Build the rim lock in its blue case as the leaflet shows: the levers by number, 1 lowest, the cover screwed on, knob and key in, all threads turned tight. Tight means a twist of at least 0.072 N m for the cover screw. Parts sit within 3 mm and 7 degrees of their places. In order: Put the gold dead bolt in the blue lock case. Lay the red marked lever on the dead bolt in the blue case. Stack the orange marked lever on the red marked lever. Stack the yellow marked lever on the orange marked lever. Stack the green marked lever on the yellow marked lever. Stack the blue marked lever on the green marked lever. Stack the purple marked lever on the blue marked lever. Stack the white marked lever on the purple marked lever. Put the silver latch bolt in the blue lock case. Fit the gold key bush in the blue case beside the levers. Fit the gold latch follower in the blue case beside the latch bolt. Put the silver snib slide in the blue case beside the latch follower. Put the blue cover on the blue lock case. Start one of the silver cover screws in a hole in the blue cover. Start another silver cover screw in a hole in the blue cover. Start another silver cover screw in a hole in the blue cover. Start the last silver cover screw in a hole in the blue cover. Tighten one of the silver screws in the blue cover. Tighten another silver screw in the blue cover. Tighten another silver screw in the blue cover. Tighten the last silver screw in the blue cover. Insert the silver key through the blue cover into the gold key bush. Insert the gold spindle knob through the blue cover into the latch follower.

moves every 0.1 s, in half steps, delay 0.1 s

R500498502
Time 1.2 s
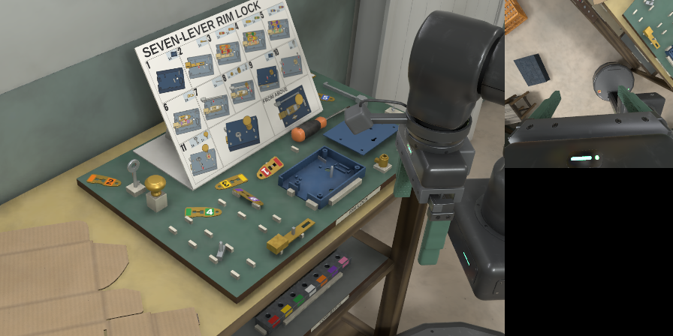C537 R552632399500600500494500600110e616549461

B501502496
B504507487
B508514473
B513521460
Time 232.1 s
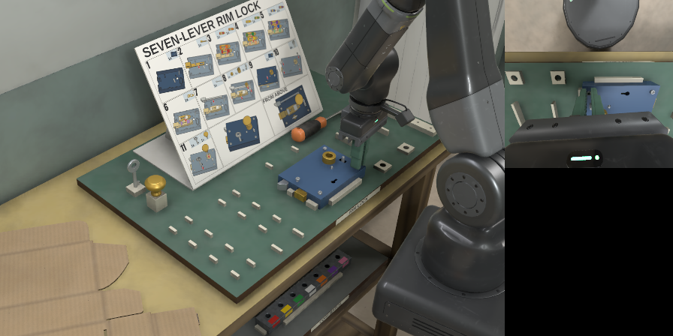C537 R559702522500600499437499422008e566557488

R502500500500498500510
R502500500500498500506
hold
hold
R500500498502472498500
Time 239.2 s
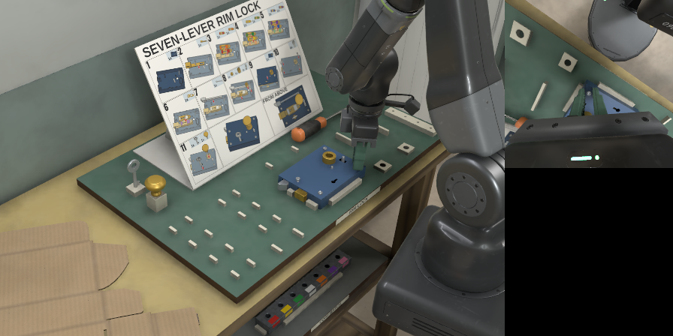C537 R559702522500600500523500403014e565557488

R500500498500380500500
R500500500498382500500
R500498500498382500500
R500498500500380502500
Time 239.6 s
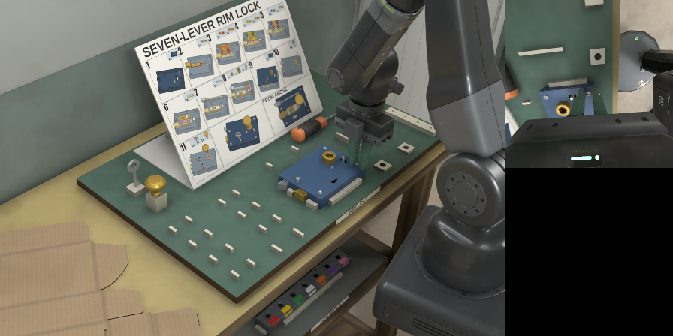C537 R559702522500600499585500447014e565557488

R500500498500380502500
R502500498500380500500
R500500498500380500500
R500498498500380500500
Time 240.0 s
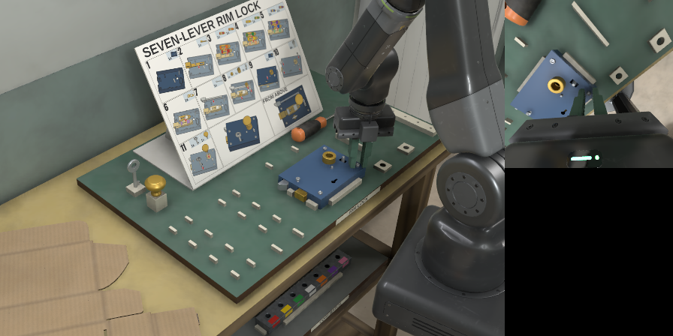C537 R559702522500600499590500544014e565557488

R500498498500380502500
R500500498500382502500
R502500500500382500500
R500498500502380500500
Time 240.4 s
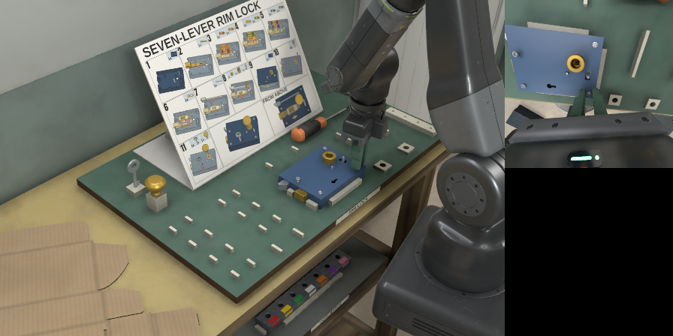C537 R559702522500600499522501598014e565557489

R500498498502380500500
R500500498500380500500
R500500498500382500500
R500500500500382502500
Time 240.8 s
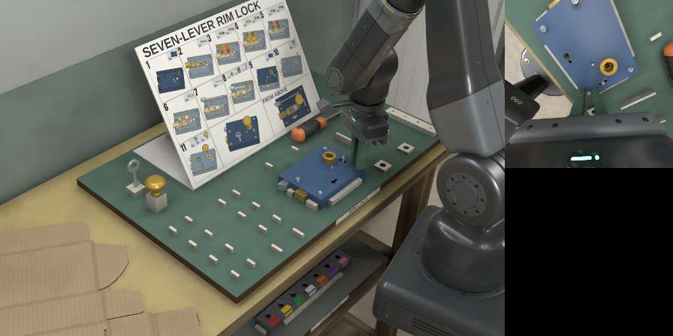C537 R559702522500600499438501578014e565557488

R502498498500408502486
R502498498500454500500
hold
hold
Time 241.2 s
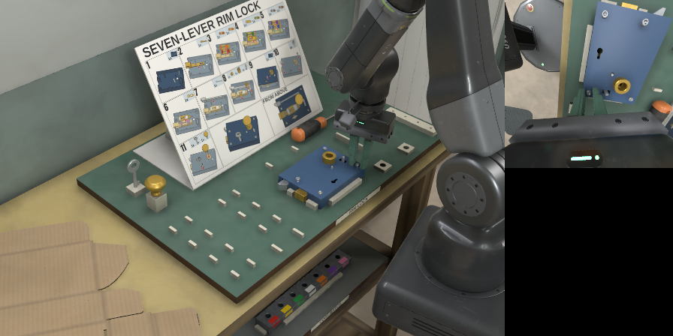C537 R559702522500600499411500545014e565557488

R500500500
hold
R500500500500526500500
R500500500500574500500
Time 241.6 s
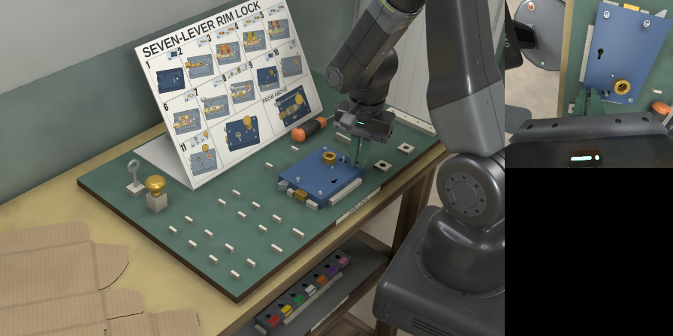C537 R559702522500600499414501552008e565557488

R500500500500608500500
R500500500500618500500
R500500500500620498500
R500500500500620498500
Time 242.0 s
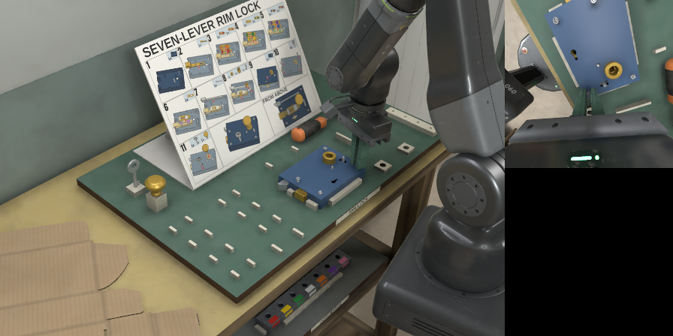C537 R559702522500600499483501598008e566557488

R500500500500618498500
R500500500500618500500
R500500500500620500500
R500500500500620500500
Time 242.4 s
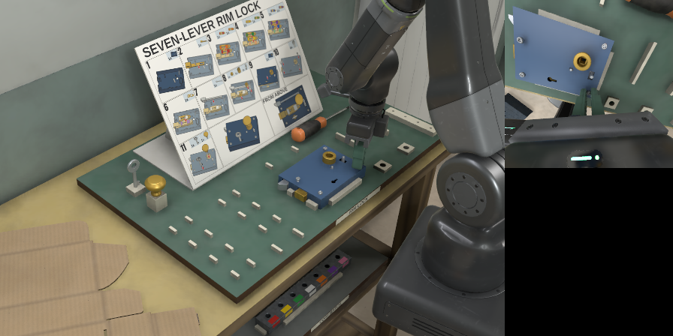C537 R559702522500600499557501582008e566557488

R500500500500618498500
R500500500500618498500
R500500500502620498500
R500500500502620500500
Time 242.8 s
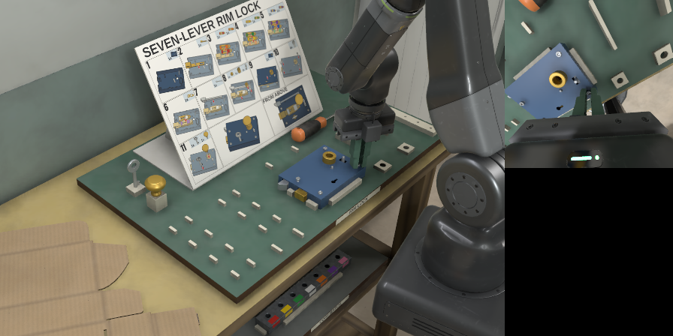C537 R559702522500600499600500495008e565557488

R500500500500620500500
R500500500500620500500
R500500500500618500500
R502500500500618500500
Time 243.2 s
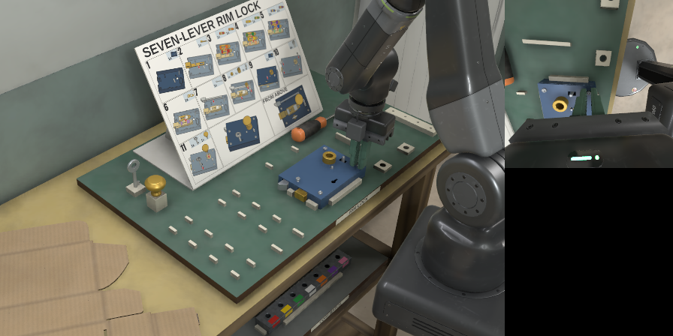C537 R559702522500600499567500426008e565557488

R502500500500620498500
R502500500500620498500
R502500500500620498500
R502500500502620498500
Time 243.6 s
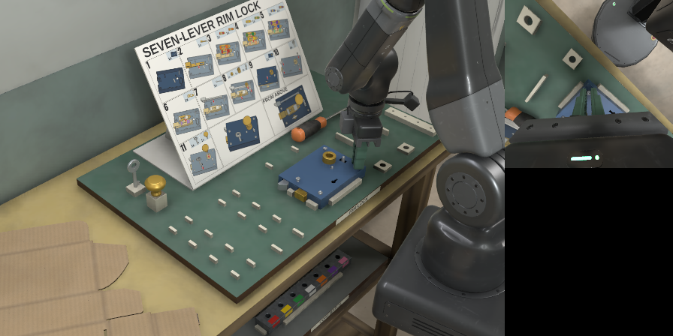C537 R559702522500600499473499404008e565557488

R502500500502592498500
R502500500500544500500
hold
hold
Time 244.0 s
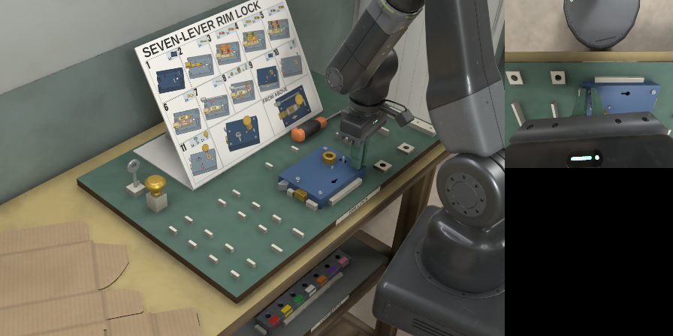C537 R559702522500600499436499423008e565557488

R502500500502500500510
R502500500502500500506
hold
hold
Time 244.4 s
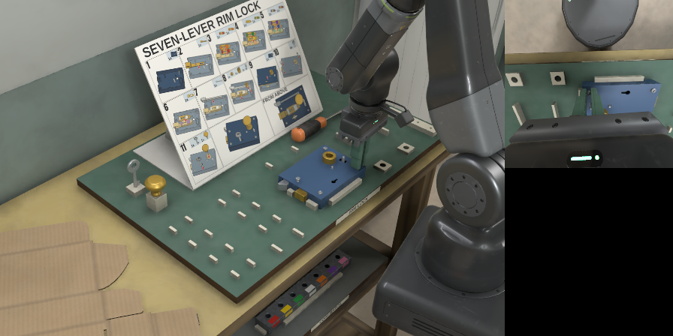C537 R559702522499600500435499424008e565557488

hold
hold
R500498498500490500500
R500498498500450500500
